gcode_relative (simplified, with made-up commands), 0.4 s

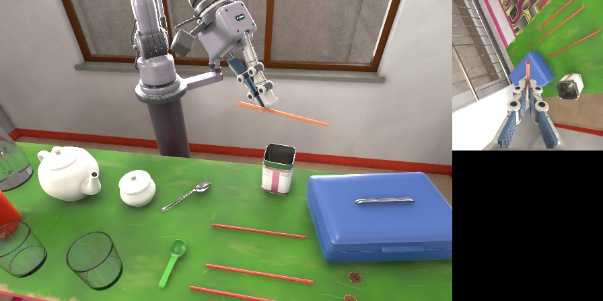R 513 37 294, 62 21 -76, -73 -21 -65, 3. Camera 829 -202 519, -68 35 -65, 49 87 -4

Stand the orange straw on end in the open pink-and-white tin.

G91 G1 X-10.7 Y23.6 Z12.1 A-13.4 B-3.2 C8.2 S4.4
